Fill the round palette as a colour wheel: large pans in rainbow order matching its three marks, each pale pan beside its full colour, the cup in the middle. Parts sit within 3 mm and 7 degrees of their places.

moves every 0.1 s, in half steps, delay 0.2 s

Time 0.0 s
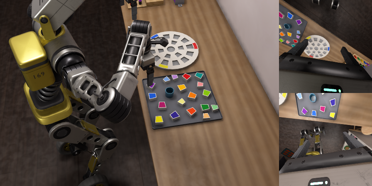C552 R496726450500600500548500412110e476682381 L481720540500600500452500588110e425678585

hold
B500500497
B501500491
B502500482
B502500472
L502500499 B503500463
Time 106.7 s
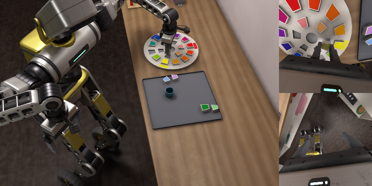C552 R434726381500600500448500414110e365682364 L529783542501600500466500406026e475724590

L499532498
L500524500
L500516500
L500510500500500500510
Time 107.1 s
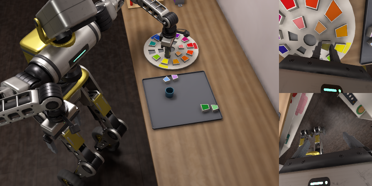C552 R434726381500600500448500414110e365682364 L529790542501600500465500406026e476723590

L500504500500500500508
hold
hold
hold
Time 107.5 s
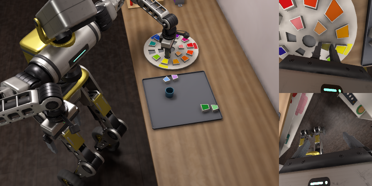C552 R434726381500600500448500414110e365682364 L529791542501600500465500406026e477722590

hold
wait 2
L500484500
L499468496500502500500
L498464474500510500500
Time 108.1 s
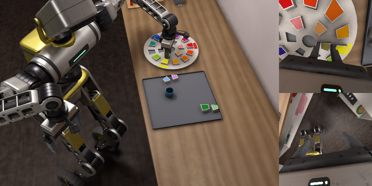C552 R434726381500600500448500414110e365682364 L529791542500600500465500406034e476722590

L495470446500524500500
L492480412500540500500
L488490384500552500500
L489498371500556503500
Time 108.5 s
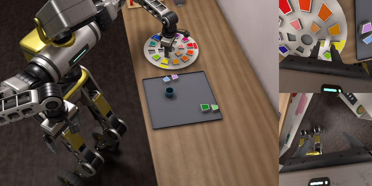C552 R434725381500600500448500414110e365682364 L528783533501600500453500411034e484719587

L488502374500554503500
L489504401498544501500
L491504432497530500500
L497502465497516500500
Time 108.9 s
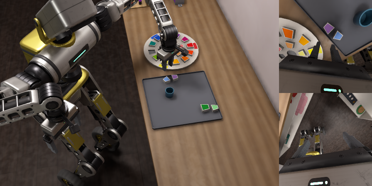C552 R434726381500600500448500414110e365682364 L525783506500600501422500438034e506710571

hold
L502500499500500500500
hold
hold
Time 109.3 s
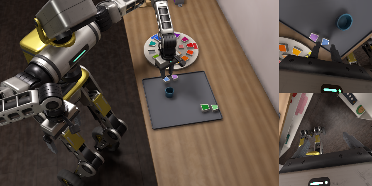C552 R434726381500600500448500414110e365682364 L525784500500600500416500446034e509709567

L500518503
L498536501
L500540500
L500532500
